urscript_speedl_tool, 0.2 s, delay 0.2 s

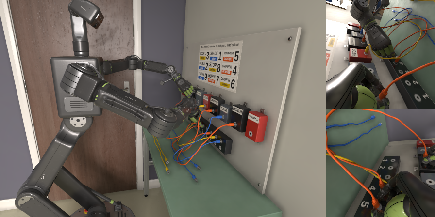R 224 388 979, 65 74 15, -23 1 97, 11, tips 15 28 125, 15 65 125, 7 43 74, -10 40 66, -22 39 60. L 178 275 1159, 55 83 14, -24 0 97, 4, tips 15 -32 124, 16 -59 125, 6 -44 74, -10 -40 66, -21 -39 60. Base. Camera 497, 1 29 96, 100 -2 0

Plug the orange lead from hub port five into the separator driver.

speedl(in_tool([0.000, 0.000, 0.000, 0.00, 0.00, 0.00]), a=5) # right
rq_move(226) # right
set_thumb([0.000, 0.000, 0.000]) # right
set_index([0.000, 0.000, 0.000]) # right
set_middle([0.000, 0.000, 0.000]) # right
set_ring([0.000, 0.000, 0.000]) # right
set_little([0.000, 0.000, 0.000]) # right
speedl(in_tool([0.000, 0.000, 0.000, 0.00, 0.00, 0.00]), a=5) # left
rq_move(255) # left
set_thumb([0.000, -0.013, -0.003]) # left
set_index([0.001, -0.002, -0.008]) # left
set_middle([0.000, 0.000, 0.000]) # left
set_ring([0.000, 0.000, 0.000]) # left
set_little([0.000, 0.000, 0.000]) # left
set_base([0.000, 0.000, 0.00])
